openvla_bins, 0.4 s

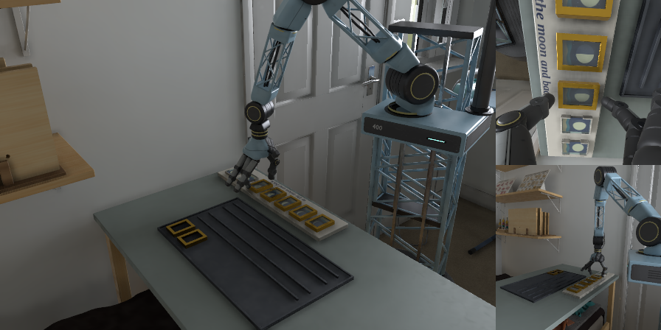R 45 53 1787, 1 89 45, -81 28 -52, 85, tips 0 -56 176, 30 125 157, 0 53 178, -30 122 160. Base. Camera 882, -3 -90 -43

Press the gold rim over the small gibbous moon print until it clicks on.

126 129 128 126 129 125 118 128 135 126 128 128 128 128 121 125 128 128 128 128 128 128
